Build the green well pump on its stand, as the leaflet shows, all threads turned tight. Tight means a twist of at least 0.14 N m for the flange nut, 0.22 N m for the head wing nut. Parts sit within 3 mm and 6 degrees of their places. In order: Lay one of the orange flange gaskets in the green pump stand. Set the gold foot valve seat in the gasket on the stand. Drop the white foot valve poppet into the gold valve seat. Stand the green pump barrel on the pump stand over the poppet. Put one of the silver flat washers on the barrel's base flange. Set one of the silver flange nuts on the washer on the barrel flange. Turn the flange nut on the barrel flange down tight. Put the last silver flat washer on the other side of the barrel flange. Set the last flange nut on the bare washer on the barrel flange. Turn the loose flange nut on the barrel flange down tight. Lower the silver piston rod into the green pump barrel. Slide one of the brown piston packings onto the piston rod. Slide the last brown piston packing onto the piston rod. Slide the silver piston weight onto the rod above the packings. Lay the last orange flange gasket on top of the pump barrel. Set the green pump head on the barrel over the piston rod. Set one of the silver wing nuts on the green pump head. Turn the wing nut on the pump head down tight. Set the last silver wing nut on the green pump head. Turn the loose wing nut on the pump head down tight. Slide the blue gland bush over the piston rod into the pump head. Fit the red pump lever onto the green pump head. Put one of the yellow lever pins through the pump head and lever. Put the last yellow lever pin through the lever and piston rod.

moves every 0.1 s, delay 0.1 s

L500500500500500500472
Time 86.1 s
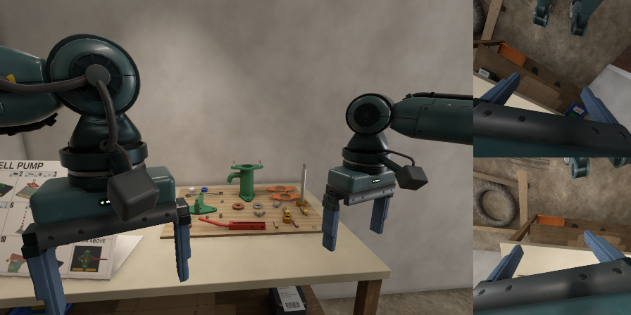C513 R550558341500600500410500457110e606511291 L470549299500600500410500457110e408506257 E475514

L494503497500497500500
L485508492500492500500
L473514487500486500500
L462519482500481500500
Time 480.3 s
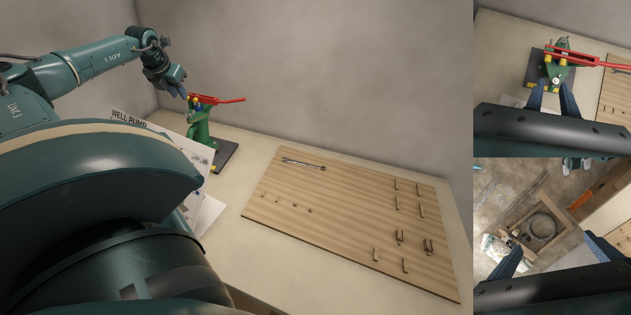C539 R622547199500600500441500581110e583500136 L451578421521586547592499461036e410536326 E554540

L482481458e474498464
L483484459e478500466
L486487467e483502471
L490491476
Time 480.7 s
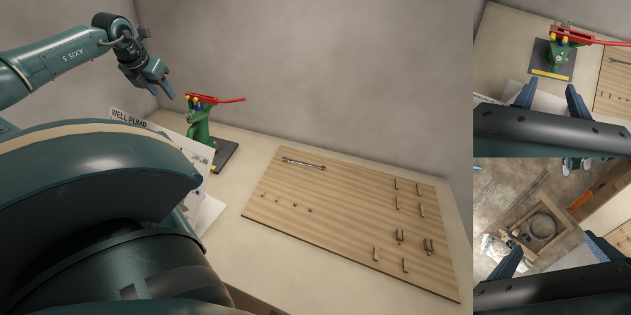C539 R622547199500600500441500581110e583500136 L444571405520586547592500461050e400536312 E554540

L494496487
hold
hold
hold
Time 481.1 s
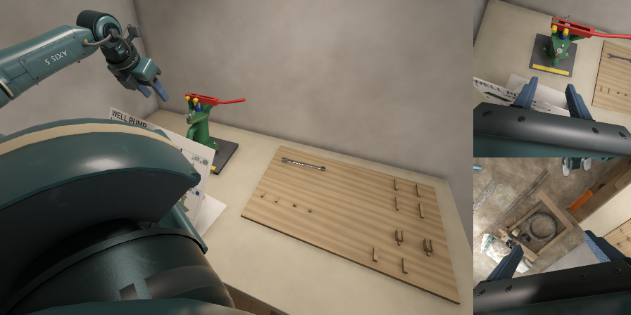C539 R622548199500600500441500581110e583500135 L442570402521586547592499461050e399536309 E554540

hold
hold
hold
hold
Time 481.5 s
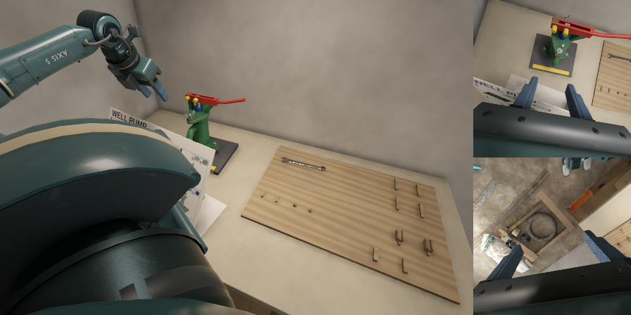C539 R622548199500600500441500581110e583500135 L442570402521586546592499461050e399536309 E554540

hold
hold
hold
hold
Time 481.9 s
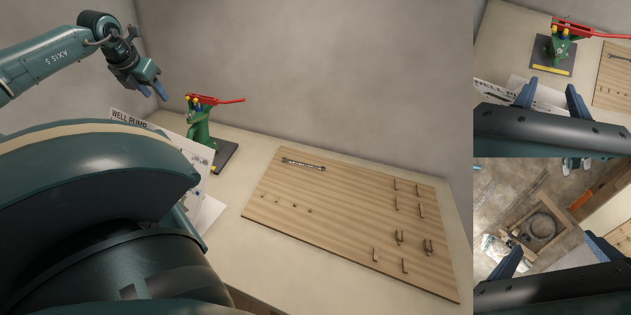C539 R622548199500600500441500581110e583500135 L442570402521586546592499461050e399536309 E554540

done
